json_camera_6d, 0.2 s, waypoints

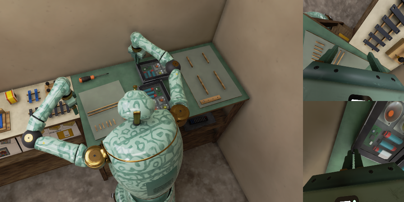R -100 -273 1668, -5 53 85, 85 46 -24, 8. L -462 35 1397, -5 54 84, -67 -64 37, 90. Base. Camera 2138, 5 -53 -85
{"right": {"position": [-0.100, -0.273, 1.668], "rotation": [0.522, -0.711, 0.471, 0.852, 0.464, -0.243], "gripper": 0.008}, "left": {"position": [-0.462, 0.035, 1.397], "rotation": [-0.739, 0.549, -0.391, -0.672, -0.642, 0.369], "gripper": 0.090}, "base": [0.000, 0.000, 0.000]}

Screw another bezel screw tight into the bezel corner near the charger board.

{"right": {"position": [-0.100, -0.271, 1.671], "rotation": [0.523, -0.713, 0.468, 0.851, 0.464, -0.245], "gripper": 0.000}, "left": {"position": [-0.462, 0.035, 1.397], "rotation": [-0.739, 0.549, -0.391, -0.672, -0.642, 0.369], "gripper": 0.090}, "base": [0.000, 0.000, 0.000]}
